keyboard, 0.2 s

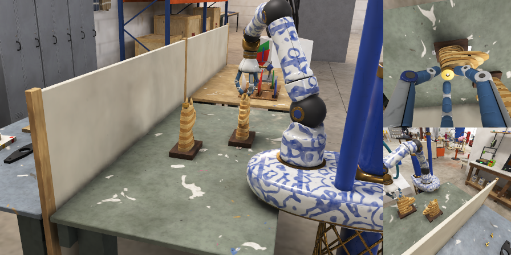R 257 399 1551, 0 100 -1, -80 -1 -60, 32, tips 0 -23 146, 20 12 147, -21 12 146. Base. Camera 627, 1 35 94, 100 -3 0

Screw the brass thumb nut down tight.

> q20
